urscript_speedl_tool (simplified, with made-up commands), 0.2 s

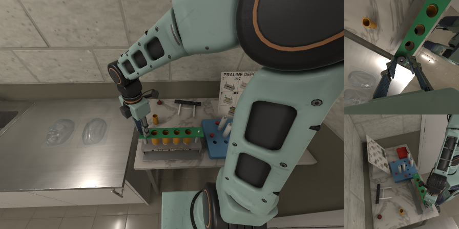R -131 457 329, 0 100 0, 74 0 -67, 37. Base. Camera 647, 0 74 68, 100 0 0

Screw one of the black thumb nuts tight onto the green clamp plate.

speedl(in_tool([0.002, -0.001, 0.000, -0.01, 0.01, -2.11]), a=5)
rq_move(186)
set_base([0.000, 0.000, 0.00])
